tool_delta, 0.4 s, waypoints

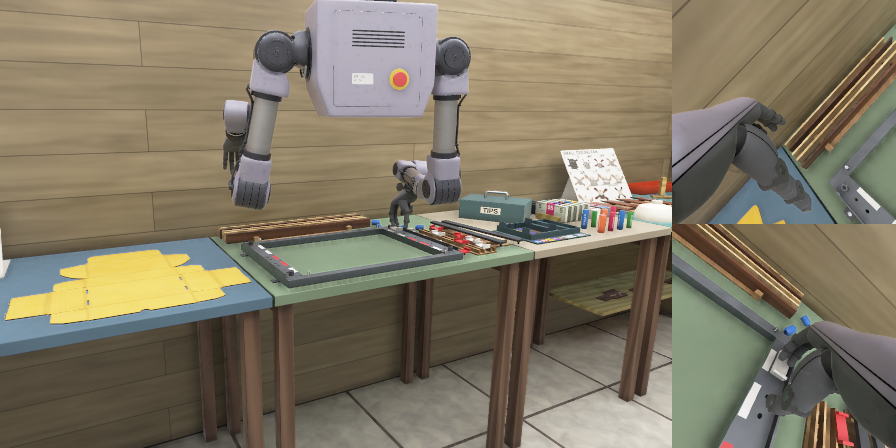R 238 406 1798, 2 100 -5, -44 6 90, 53, tips 15 13 124, 24 81 125, 5 80 125, -11 40 65, -27 38 59. L -307 206 1641, 0 100 0, 21 0 -98, 96, tips 15 12 123, 26 -105 124, 5 -106 125, -16 -106 122, -40 -102 103. Base. Camera 462, 0 22 98, 100 0 0

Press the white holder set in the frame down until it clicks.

R501495526501500500499t500500500i500500500m500500500r500500500l500500500 L500500500t500500500 B500500500
